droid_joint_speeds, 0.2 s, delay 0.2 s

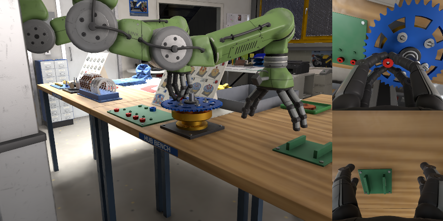R joints 28 -15 77 43 132 132 23, 459 -402 961, 0 -1 -100, 16 99 -1, 126, tips 19 -81 143, 18 80 143, -18 81 143, -18 -81 143. L joints -26 0 91 1 37 -112 154, 511 -11 976, 1 0 -100, 2 -100 0, 0, tips 19 9 147, 18 -7 147, -18 -7 147, -18 7 148. Torso joints 793. Base. Camera -272 -695 1183, 70 67 -25, 69 -72 -3

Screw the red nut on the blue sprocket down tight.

[0.00, -0.01, 0.00, 0.00, 0.00, 0.00, 0.00, 0.00, 0.000, 0.000, 0.000, 0.000, 0.000, 0.000, 0.000, 0.000, 0.000, 0.000, 0.000, 0.000, 0.00, 0.00, -0.06, 0.09, 0.03, -0.05, -0.59, 1.00, 0.000, -0.013, -0.005, 0.000, 0.019, -0.008, 0.000, 0.016, -0.008, 0.000, -0.019, -0.009, 0.000, 0.000, 0.000, 0.00]
